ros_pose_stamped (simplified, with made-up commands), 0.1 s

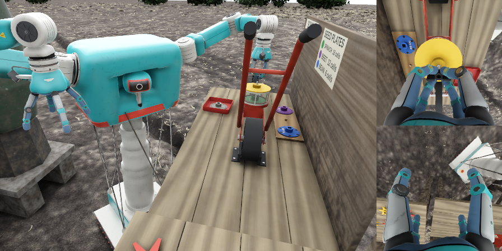R 318 -347 1017, 1 0 -100, 0 100 0, 126, tips 0 -73 123, 72 0 123, 0 72 123, -72 0 123. L 341 466 989, 0 -1 -100, -14 -99 1, 13, tips 0 11 122, 12 0 122, 0 -15 123, -13 0 122. Base. Camera 965 -440 1302, -68 56 -47, 63 78 1
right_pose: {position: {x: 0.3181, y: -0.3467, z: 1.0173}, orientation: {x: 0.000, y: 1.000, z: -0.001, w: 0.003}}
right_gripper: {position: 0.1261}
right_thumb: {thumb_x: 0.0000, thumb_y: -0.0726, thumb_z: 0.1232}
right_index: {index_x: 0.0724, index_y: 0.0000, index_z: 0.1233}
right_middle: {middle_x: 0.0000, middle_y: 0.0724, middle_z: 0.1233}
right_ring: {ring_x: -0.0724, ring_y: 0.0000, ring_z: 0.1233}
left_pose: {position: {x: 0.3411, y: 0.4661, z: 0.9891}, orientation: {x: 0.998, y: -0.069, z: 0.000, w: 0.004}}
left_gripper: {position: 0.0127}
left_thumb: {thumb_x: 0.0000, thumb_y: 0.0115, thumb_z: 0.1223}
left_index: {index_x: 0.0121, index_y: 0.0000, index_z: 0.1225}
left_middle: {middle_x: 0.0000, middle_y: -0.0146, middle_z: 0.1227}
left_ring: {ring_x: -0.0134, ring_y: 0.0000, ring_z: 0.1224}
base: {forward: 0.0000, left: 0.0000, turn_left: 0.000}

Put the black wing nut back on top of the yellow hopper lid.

right_pose: {position: {x: 0.3183, y: -0.3468, z: 1.0172}, orientation: {x: 0.000, y: 1.000, z: -0.001, w: 0.003}}
left_pose: {position: {x: 0.3425, y: 0.4650, z: 0.9848}, orientation: {x: 0.998, y: -0.069, z: 0.000, w: 0.004}}
left_gripper: {position: 0.0000}
left_thumb: {thumb_x: 0.0000, thumb_y: 0.0024, thumb_z: 0.1173}
left_index: {index_x: -0.0020, index_y: -0.0020, index_z: 0.1154}
left_middle: {middle_x: -0.0010, middle_y: 0.0034, middle_z: 0.1127}
left_ring: {ring_x: 0.0025, ring_y: -0.0020, ring_z: 0.1135}
base: {forward: -0.0001, left: 0.0000, turn_left: 0.000}
